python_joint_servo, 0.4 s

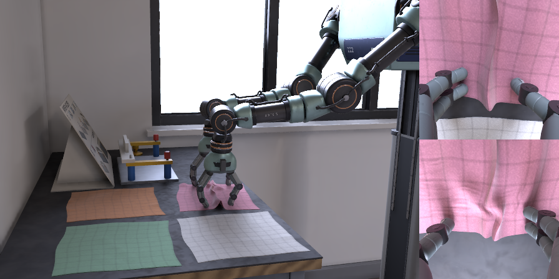R joints 32 -13 53 -6 -84 12, 578 -92 17, 3 10 -99, 100 -9 2, 90, tips 0 -54 145, 12 51 147, -12 55 147. L joints 39 -12 42 -6 -80 6, 601 100 18, 3 -7 -100, -100 4 -3, 55, tips 0 37 145, 12 -35 146, -12 -35 146. Torso joints 801. Base. Camera 874 1247 426, -21 -96 -19, -98 21 1
right.servo_j([0.561, -0.232, 0.927, -0.100, -1.461, 0.216])
right.gripper.move(0.090)
right.move_thumb(0.000, -0.054, 0.145)
right.move_index(0.012, 0.051, 0.147)
right.move_middle(-0.012, 0.055, 0.147)
left.servo_j([0.679, -0.212, 0.738, -0.098, -1.393, 0.108])
left.gripper.move(0.055)
left.move_thumb(0.000, 0.037, 0.145)
left.move_index(0.012, -0.035, 0.146)
left.move_middle(-0.012, -0.035, 0.146)
torso.move(0.801)
base.move(0.000, 0.000, 0.000)

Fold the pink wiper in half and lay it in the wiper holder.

right.servo_j([0.570, -0.228, 0.904, -0.094, -1.453, 0.216])
right.gripper.move(0.035)
right.move_thumb(0.000, -0.021, 0.142)
right.move_index(0.012, 0.027, 0.145)
right.move_middle(-0.012, 0.029, 0.146)
left.servo_j([0.678, -0.211, 0.737, -0.098, -1.388, 0.108])
left.gripper.move(0.056)
left.move_thumb(0.000, 0.037, 0.146)
left.move_index(0.012, -0.036, 0.146)
left.move_middle(-0.012, -0.035, 0.147)
